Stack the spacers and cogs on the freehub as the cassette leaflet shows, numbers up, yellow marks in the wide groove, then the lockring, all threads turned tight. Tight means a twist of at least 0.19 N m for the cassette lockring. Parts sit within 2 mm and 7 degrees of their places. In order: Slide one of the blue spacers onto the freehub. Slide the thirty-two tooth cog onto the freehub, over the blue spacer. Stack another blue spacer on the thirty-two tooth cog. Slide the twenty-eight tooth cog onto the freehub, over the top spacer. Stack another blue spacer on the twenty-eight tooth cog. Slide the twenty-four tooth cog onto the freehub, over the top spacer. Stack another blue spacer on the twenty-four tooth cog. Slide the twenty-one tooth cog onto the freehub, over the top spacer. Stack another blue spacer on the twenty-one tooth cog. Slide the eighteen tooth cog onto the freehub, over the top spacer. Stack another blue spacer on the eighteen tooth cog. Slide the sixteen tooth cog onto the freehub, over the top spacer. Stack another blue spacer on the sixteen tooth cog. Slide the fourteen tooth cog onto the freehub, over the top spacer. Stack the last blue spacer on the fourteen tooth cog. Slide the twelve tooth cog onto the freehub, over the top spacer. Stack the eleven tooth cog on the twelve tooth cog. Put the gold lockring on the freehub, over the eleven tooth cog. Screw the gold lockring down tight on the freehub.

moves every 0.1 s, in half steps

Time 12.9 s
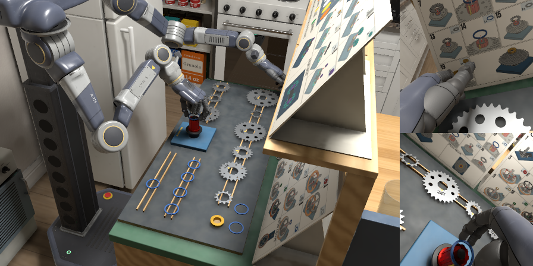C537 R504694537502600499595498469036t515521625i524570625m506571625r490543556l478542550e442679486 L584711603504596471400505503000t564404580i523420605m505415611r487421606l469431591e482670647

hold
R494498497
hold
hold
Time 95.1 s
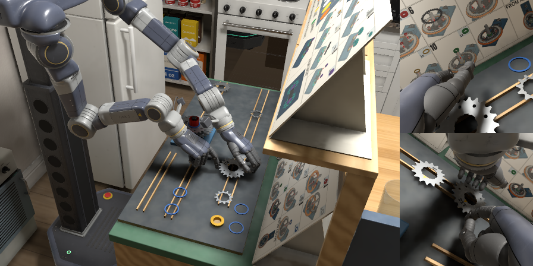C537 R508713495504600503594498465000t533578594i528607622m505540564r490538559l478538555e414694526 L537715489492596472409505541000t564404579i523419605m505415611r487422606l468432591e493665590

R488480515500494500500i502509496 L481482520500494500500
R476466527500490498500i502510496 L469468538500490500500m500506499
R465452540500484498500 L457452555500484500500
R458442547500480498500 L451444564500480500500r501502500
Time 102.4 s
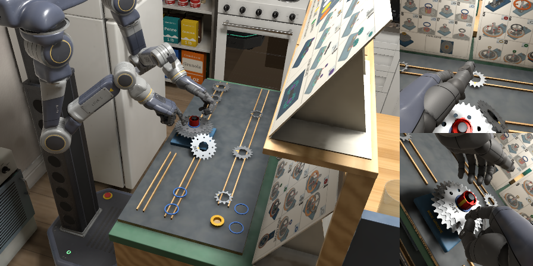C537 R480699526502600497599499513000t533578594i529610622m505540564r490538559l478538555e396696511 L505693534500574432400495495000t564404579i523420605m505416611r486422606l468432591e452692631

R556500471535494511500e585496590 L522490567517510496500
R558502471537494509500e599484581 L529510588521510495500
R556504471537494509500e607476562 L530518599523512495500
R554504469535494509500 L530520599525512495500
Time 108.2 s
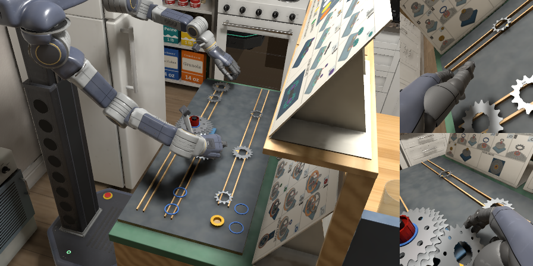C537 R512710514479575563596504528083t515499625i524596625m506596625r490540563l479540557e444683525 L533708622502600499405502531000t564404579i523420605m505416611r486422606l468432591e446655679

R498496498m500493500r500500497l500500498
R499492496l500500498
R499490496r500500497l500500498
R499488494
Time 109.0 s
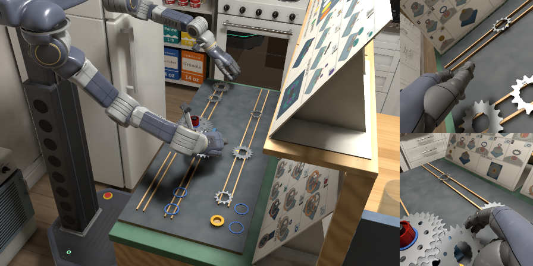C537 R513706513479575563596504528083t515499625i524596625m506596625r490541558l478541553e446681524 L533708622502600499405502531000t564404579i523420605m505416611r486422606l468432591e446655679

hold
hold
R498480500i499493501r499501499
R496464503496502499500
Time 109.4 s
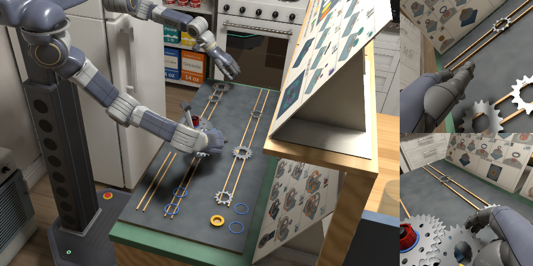C537 R513704513479575562596504528083t515499625i524596625m506596625r490542556l478542551e447681524 L533708622502600500405502531000t564404579i523420605m505416611r486422606l468432591e446655679

R493464511490508501500
R490474519484516500500
R487478525480520499500
R487480527478520501500
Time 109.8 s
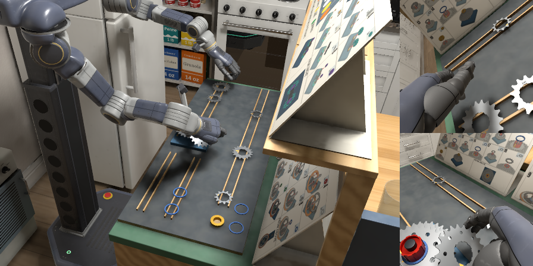C537 R511698517486583554599507515083t515499625i524596626m506596625r490542556l478542551e441683530 L533708622501600499405502531000t564404579i523420605m505416611r486422606l468432591e446655679

R487480527478520501500
R489480525478522501500
R489480525478522501500e467508524
R487480527478520501500e469506522
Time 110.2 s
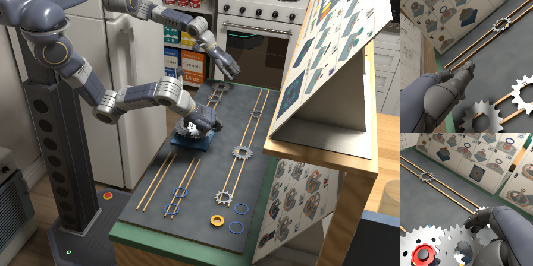C537 R509694523493591540600509497083t515499625i524596626m506596625r490542556l478542551e433686535 L533708622501600500405502531000t564404579i523420605m505416611r486422606l468432591e446655679

R487480527478520501500e470508516
R489482527478520501500e474506515
R489486527478520501500
R489488527478520501500
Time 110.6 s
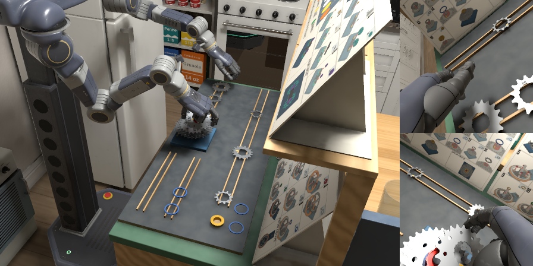C537 R507691528498597524598507479083t515499625i524596626m506596625r490542556l478542551e426688538 L533708622501600499405502531000t564404579i523420605m505416611r486422606l468432591e446655679

R489494527478522499500
R489502527478522499500
R489510527478520501500
R489514527478520501500
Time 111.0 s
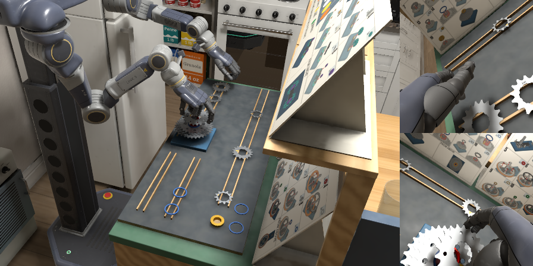C537 R506692533501600510593503465083t515499625i524596626m506596625r490542556l478542551e420689539 L533708622502600499405502531000t564404579i523420605m505416611r486422606l468432591e446655679

R491512523482516502500
R492508515486512500500
R495504507
hold
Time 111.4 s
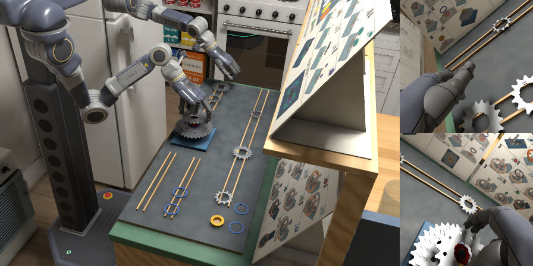C537 R504694537501600499590499456083t515499625i524596626m506596625r490542556l478542551e418690540 L533708622502600499405502531000t564404579i523420605m505416611r486422606l468432591e446655679

hold
R496498498500500500500
R498498498500500502500
R501502496505502509500
R501506494508502515500
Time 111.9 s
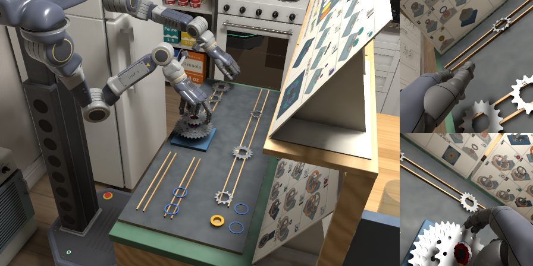C537 R505695536496600501589504455083t515499625i524596626m506596625r490542556l478542551e420689541 L533708622502600499405502531000t564404579i523420605m505416611r486422606l468432591e446655679

R501508496
R498506498
R494502499500500500500
hold
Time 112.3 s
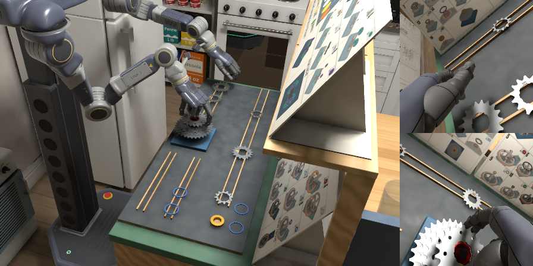C537 R504696536493600502589507455083t515499625i524596626m506596625r490542556l478542551e421688542 L533708622502600499405502531000t564404579i523420605m505416611r486422606l468432591e446655679

R494500501500498500500
hold
R496500499499502496500
R496498499497504492500
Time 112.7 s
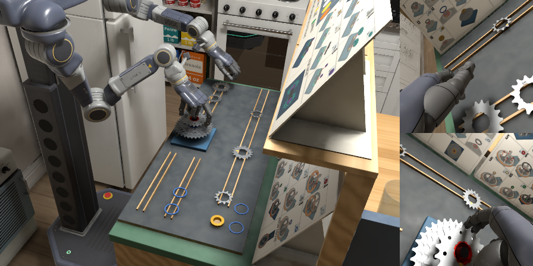C537 R504696536495600501589505455083t516499625i524596626m506596625r490542556l478542551e420689541 L533708622501600499405502531000t564404579i523420605m505416611r486422606l468432591e446655679

R494498499495502491500
R496500499497498494500
R496502499499498494500
R496500498499500496500
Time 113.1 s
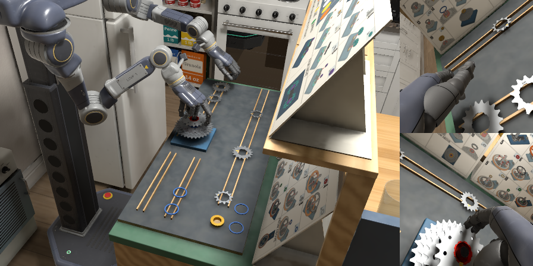C537 R504696536500600499589499455083t516499625i524596626m506596625r490542556l478542551e417690539 L533708622502600499405502531000t564404579i523420605m505416611r486422606l468432591e446655679

R498500498498500498500
hold
hold
hold
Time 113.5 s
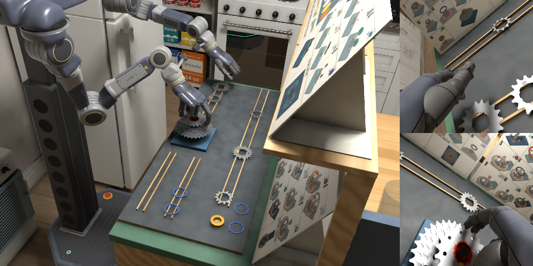C537 R504697536501600499589499455083t516499625i524596626m506596625r490542556l478542551e417691538 L533708622502600499405502531000t564404579i523420605m505416611r486422606l468432591e446655679

R498506500
R498514500
R496516498
R496512498t499509501i500495500m500495500
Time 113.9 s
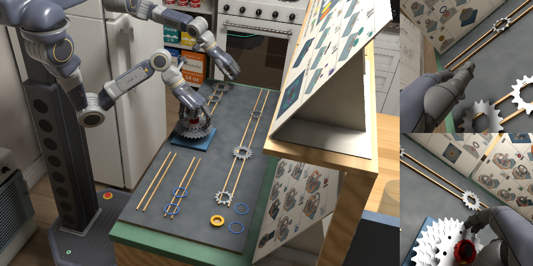C537 R504699536501600499589499455083t516499625i524596626m506596625r490542556l478542551e416691537 L533708622502600499405502531000t564404579i523420605m505416611r486422606l468432591e446655679

Rt500503500i500498500m500498500
Rt500499500i500501500m500501500
Rt500498500i500502500m500502500
Rt500497500i500503500m500504500
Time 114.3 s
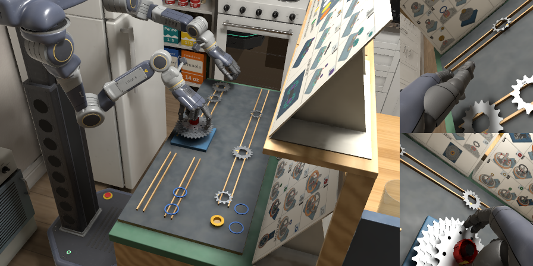C537 R504700536501600499589499455086t516496624i524597625m506598625r490542556l478542551e415691537 L533708622502600499405502531000t564404579i523420605m505416611r486422606l468432591e446655679

Rt500496500i500504500m500505500
R498500500t500496500m500504500r500500503l501498502
Ri499502500r500499504l501497503
R498496500r500498507l500498505
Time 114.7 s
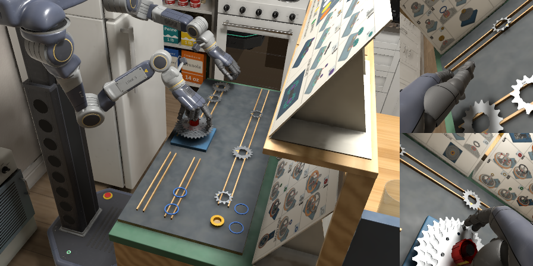C537 R504700536501600499589499455095t515492624i524601625m506602625r490542559l479539553e415691537 L533708622502600499405502531000t564404579i523420605m505416611r486422606l468432591e446655679

R498478498l500499504
R497460494t500504500i500495500m500496500r500499506l500500505
R493460477t500512500i500487500m500488500l501500504e516490518
R490472452500498500500m500488500
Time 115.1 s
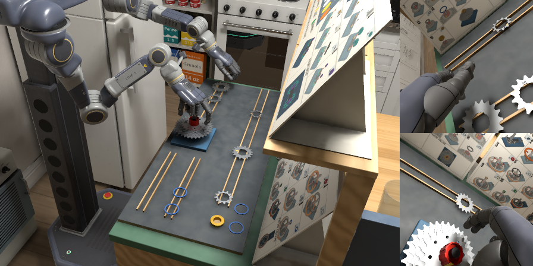C537 R504693533501600499589499455080t516499625i523593625m506595625r490540566l479539559e418690539 L533708622502600499405502531000t564404579i523420605m505416611r486422606l468432591e446655679

R486496424500494500500t499510500i500489500m500488500
R482516403500494500500t499504500i500495500m500495500
R481524395500494498500t500505500i500495500m500495500
R481526393502494498500t500504500m500496500
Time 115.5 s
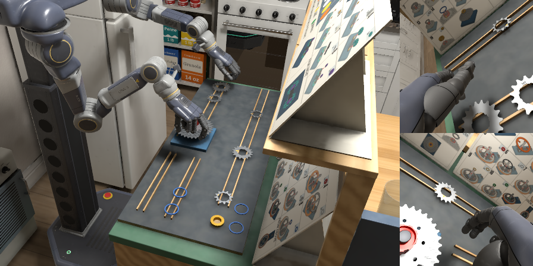C537 R501696512501600499591499460064t515507625i523585625m506586625r490540566l479539560e416693532 L533708622502600500405502531000t564404579i523420605m505416611r486422606l468432591e446655679

R481526395502494500500
R481526395500492500500i500498500m500499500
R481526395500492500500t500506500i500496500m500497500r500500498l500500499e502502486
R481526395500494498500t500501500i500499500m500499500r501500500l501500500e515500492
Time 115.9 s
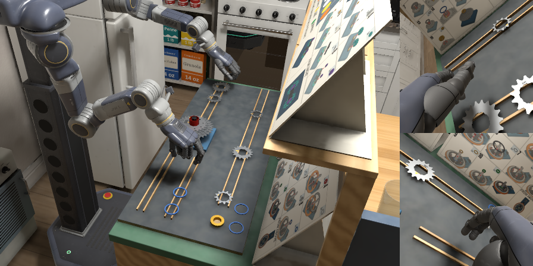C537 R497702489501600500594499465056t515511625i523581625m506583625r490540565l479539559e415694526 L533708622502600499405502531000t564404579i523420605m505416611r486422606l468432591e446655679

R481524395500494498500i500501500r500500501l501500500e525498491
R481524399498494500500m500501500r500500501l500500501e535494490
R486518420498496500500
R489512446
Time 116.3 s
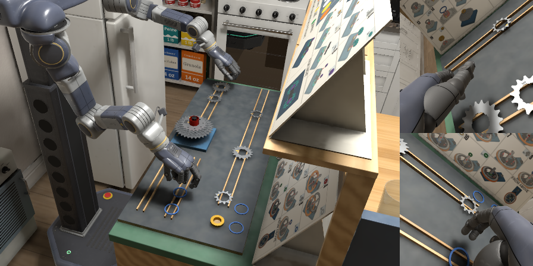C537 R494707469501600500595499468058t515510625i523583625m506583625r490540566l479539560e422693524 L533708622502600500405502531000t564404579i523420605m505416611r486422606l468432591e446655679

R493506473500498500500
hold
hold
hold
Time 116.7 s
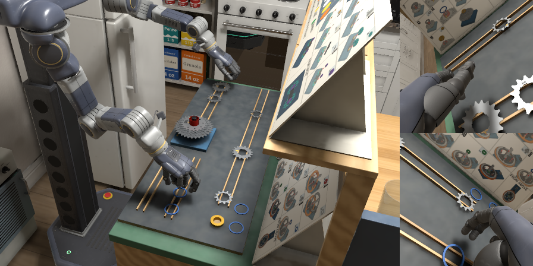C537 R494708467501600500595499469058t515510625i523583625m506583625r490540566l478539560e424693523 L533708622502600499405502531000t564404579i523420605m505416611r486422606l468432591e446655679

hold
Lt508509505i500497506m500499501r501501500
Lt512536524i500488516m500495506r501511496l500504499
Lt496567540i501480519m501490510r502527484l503515493
Lt459588540i501477511m501482512r503535473l507524482
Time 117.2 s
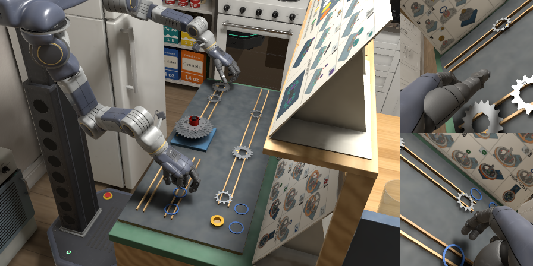C537 R494708467501600500595499469058t515510625i523583625m506583625r490540566l478539560e424693523 L533708622502600500405502531011t576435601i523407621m505410617r488433601l469437590e446655679

Lt445575523i501489504m501483508r502526468l509524473
Li500499501r501512478l509516479
Lt476520498i500500501m500496501l505504488
Lt490509498r500501494l502501494
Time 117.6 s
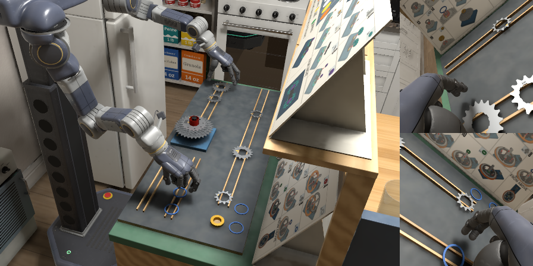C537 R494708467501600500595499469058t515510625i523583625m506583625r490540566l478539560e424693523 L533708622502600500405502531096t521508624i524396625m506394625r489459570l478461564e446655679

Lt494502499i500501500m500502500l501500496
R496508498 L496498498t497496501
R496522498t500501500i500499500m500499500 L497498496t498491502i500503501m500504501r500500498l500500497
R496528499500502498500t500503500l500500499 L497498496t499497500m500505500r501500500l500500499
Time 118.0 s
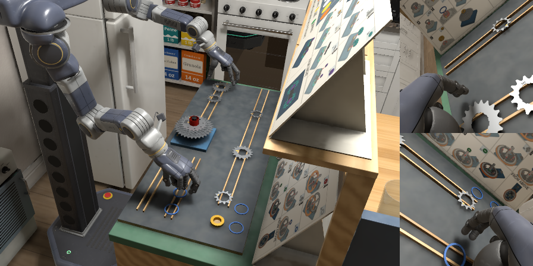C537 R494710467501600500595499469058t515510625i523583625m506583625r490540566l478539560e422693523 L533708621502600500405502531094t515507625i523401626m506396625r490460566l479461560e446655679

R498526500t500507499i500496500m500496499r500500498l501500498 Lt500496501i500497500m500502501r500500499
R498520500t500502500i500499500m500499500r500500499l501500500 Lt500494501i500501500m500503500r500500498l501500499
R496512499t500506500i500496500m500496500r500500499l501500499 Lt500501500i500497499m500501500r499500500l501500500
R498506498t500499500i501500500m500500501r500500501l500500501 Lt500504499i500500499r500500501
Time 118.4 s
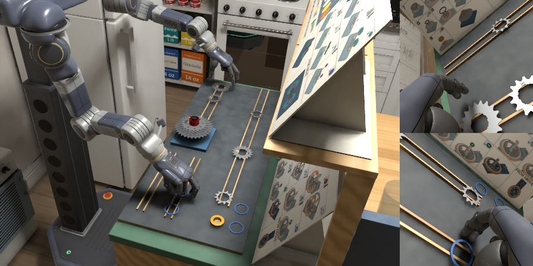C537 R494714467502600500595498468051t515514624i523580625m506581625r490540565l479539559e418694523 L533708621502600500405502531087t515501626i524400626m506400625r490460565l479461558e446655679

Rt500499500i501500500 Ll500500501
Ri500501500m500501500 Lt500503499i500501500
Rt500501500i500499500m500499500
Rt500505500i499495500m500494500
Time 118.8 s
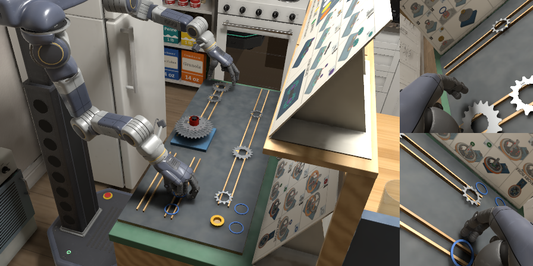C537 R494715467502600500595498468050t515515624i524580625m506580626r490540566l479539560e418694523 L533708621502600499405502531092t515507624i524399625m506400625r490460566l479461559e446655679

Ri500495500
Rt500505500i500495500m500494500
Rt500504500i500495500m500494500
Rt500504500i500495500m500494500
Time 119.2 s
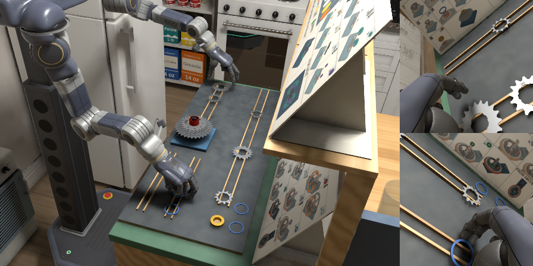C537 R494715467502600500595498468039t515519624i524573625m506572626r490540566l479539560e418694523 L533708621502600499405502531092t515507624i524399625m506400625r490460566l479461559e446655679

Rt500499500i500495500m500499500
R496500499i500498500m500500499
Rt500505499m500497498
Rt501511498i499498499m500494498r500500497l500500498
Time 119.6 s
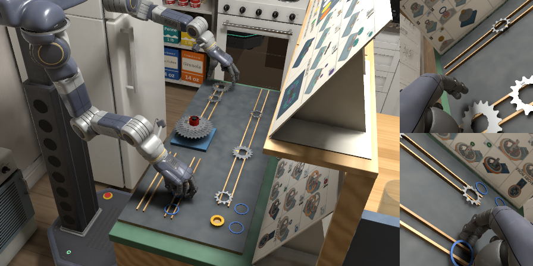C537 R494715467502600500595498468038t515518624i524571626m506572625r490540566l479539560e418694523 L533708621502600500405502531092t515507624i524399625m506400625r490460566l479461559e446655679

Rt501509499i500499499m500496499l501500497
R498490500i500497499m500495499r500500497
R498476502t500508499r500500497l501501497
R501466522r500500497
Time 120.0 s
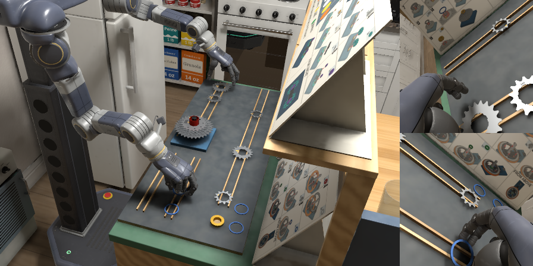C537 R494711468502600500595498468036t515520624i524571625m506571625r490540562l479539556e419694523 L533708621502600500405502531092t515507624i524399625m506400625r490460566l479461559e446655679

R506464551i499497500l500500498
R510466576r500500497l500500498
R512466592t500509499i499496500m500494499l500500498e482502514
R514464599t501510498r500501497l500501498
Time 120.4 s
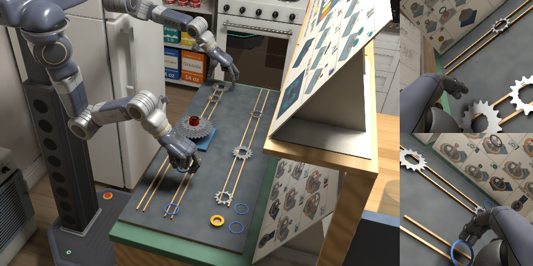C537 R497704486502600499595498468036t515520624i524571625m506571625r490540559l479540553e415695525 L533708621502600500405502531092t515507624i524399625m506400625r490460566l479461559e446655679

R514464599t501512498i499495499m500493498l500501498
R514464599
R514464599r499501499l500501499
R514464599l500501499
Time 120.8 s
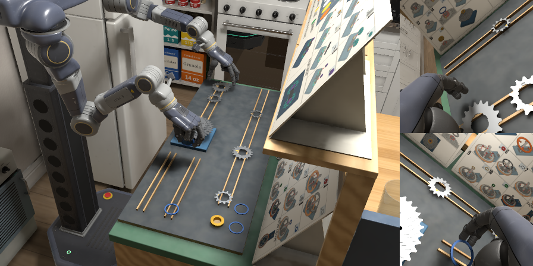C537 R500696508502600499595498468036t515520624i523571625m506571625r490541557l478541552e415694528 L533708621502600500405502531092t515507624i524399625m506400625r490460566l479461559e446655679

R514466599e521484543
R514476599500498502500r500501499
R513492601
R511504584
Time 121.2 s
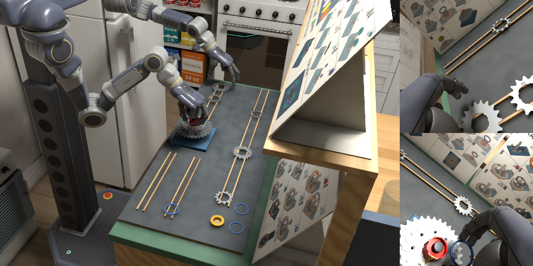C537 R503692530501600499595499469036t515520624i523571625m506571625r490542556l478542551e418691537 L533708621502600499405502531092t515507624i524399625m506400625r490460566l479461559e446655679

R507510559
R502510533
R500504512t499508499i500498500m500495499r500501500
hold
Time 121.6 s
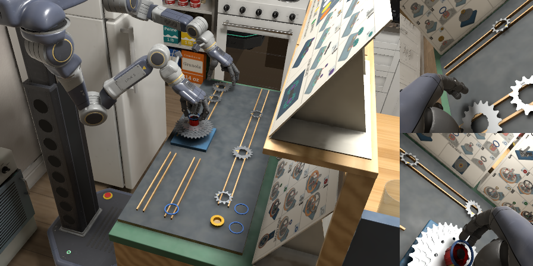C537 R504694537501600499595499469036t515520624i524571626m506571626r490542556l478542551e418691538 L533708621502600500405502531092t515507624i524399625m506400625r490460566l479461559e446655679

hold
Ri500497499
hold
hold
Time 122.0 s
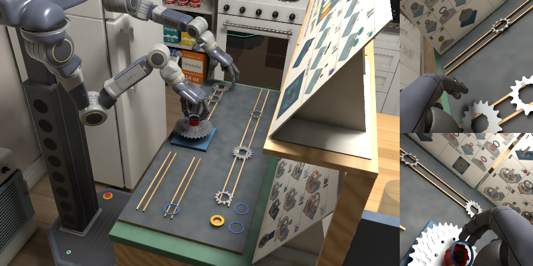C537 R504694537501600499595499469036t514520624i524571625m506571626r490543556l478542551e418691538 L533708621502600499405502531092t515507624i524399625m506400625r490460566l479461559e446655679

L497498496
hold
hold
hold
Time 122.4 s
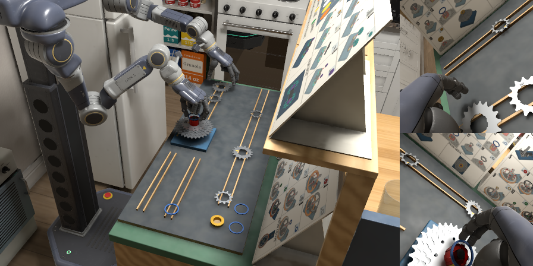C537 R504694536501600499595499469036t514520624i524571625m506571626r490543556l478542551e418691538 L533708621502600500405502531092t515507624i524399625m506400625r490460566l479461559e446655679

R500504498503500508500t501508499
R504508497506500515500
R504506497505500511500 L498498500
R498506498501500504500
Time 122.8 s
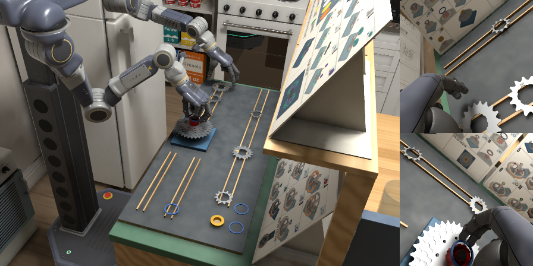C537 R505695536493600502595507469036t515520625i524571625m506571626r490543556l478542551e421689541 L533708621501600499405502531092t515507624i524399625m506400625r490460566l479461559e446655679

hold
R494500499
R494500501
hold
